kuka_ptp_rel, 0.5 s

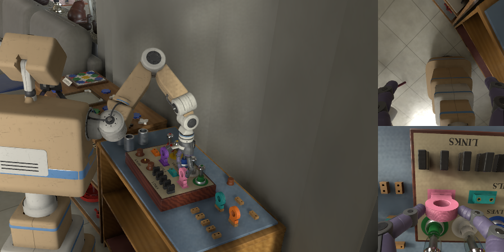R joints 134 17 101 128 48 16 91, 168 -542 139, 0 1 -100, 85 52 1, 46, tips 0 -31 145, 0 32 146. L joints 132 -2 -113 80 -73 42 -99, 404 69 255, 0 0 -100, 0 -100 0, 126, tips 0 75 146, 0 -74 147. Torso joints 395. Base. Camera -1255 -582 1079, 89 2 -46, 5 -100 6

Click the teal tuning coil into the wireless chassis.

R: PTP_REL {A1 6.21, A2 5.64, A3 -9.14, A4 -11.75, A5 2.04, A6 11.47, A7 -1.51}
R: GRIP(70.4)
R: SET_thumb({thumb_x 0.0, thumb_y -11.8, thumb_z 1.1})
R: SET_index({index_x 0.0, index_y 9.6, index_z 1.1})
L: PTP_REL {A1 0.00, A2 -0.27, A3 -0.08, A4 -0.28, A5 -0.02, A6 0.13, A7 -0.06}
